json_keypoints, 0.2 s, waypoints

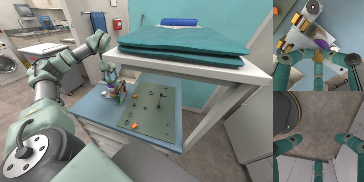R 234 -440 56, 0 0 -100, -3 -100 0, 70, tips 0 -43 147, 38 22 147, -37 21 147. L 416 474 142, 0 0 -100, -100 -2 0, 20, tips 0 17 147, 16 -9 146, -16 -9 147. Base. Head 34 40. Camera 93 48 483, 63 43 -65, 56 -83 0
{"right": {"points": [233.8, -440.1, 176.4, 235.1, -395.2, 56.3, 232.0, -485.6, 56.6], "thumb": [0.0, -42.9, 146.6], "index": [37.8, 22.1, 146.9], "middle": [-37.3, 21.5, 146.7]}, "left": {"points": [415.7, 473.1, 262.3, 395.9, 473.1, 142.2, 436.3, 473.9, 142.4], "thumb": [0.0, 17.4, 146.8], "index": [15.9, -9.3, 146.1], "middle": [-16.1, -9.5, 147.3]}, "base": [0.0, 0.0, 0.000], "head": [0.599, 0.699]}

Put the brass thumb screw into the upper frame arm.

{"right": {"points": [233.6, -440.1, 176.6, 234.9, -395.2, 56.5, 231.8, -485.5, 56.7], "thumb": [0.0, -43.0, 146.6], "index": [37.3, 21.8, 146.3], "middle": [-37.3, 21.6, 146.8]}, "left": {"points": [415.4, 473.2, 260.7, 403.0, 473.5, 140.6, 428.5, 473.9, 140.7], "thumb": [0.0, 7.9, 142.8], "index": [7.4, -4.8, 142.1], "middle": [-4.7, 0.0, 141.3]}}
